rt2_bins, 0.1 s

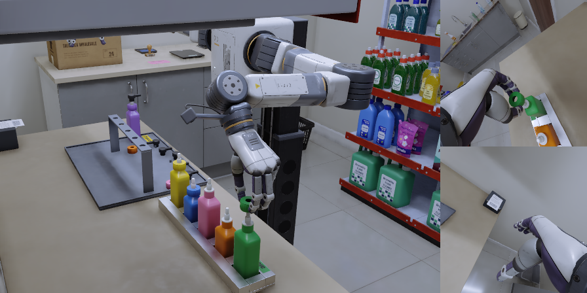R 491 -434 325, 0 0 -100, 100 0 0, 96, tips 15 -12 123, 21 106 124, 4 106 125, -13 107 122, -28 104 102. L 398 672 194, 1 0 -100, 18 -98 0, 24, tips 15 -26 124, 24 -65 126, 7 -65 125, -10 -43 56, -22 -41 51. Base. Camera 792 1346 640, -40 -83 -39, -90 43 1

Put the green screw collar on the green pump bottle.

0 128 128 128 128 128 128 0 128 128 128 128 128 128 128 128 128 128 128 128 128 128 128 127 127 122 126 127 127 232 128 128 128 128 128 128 128 128 128 128 128 128 128 128 128 128 128 128
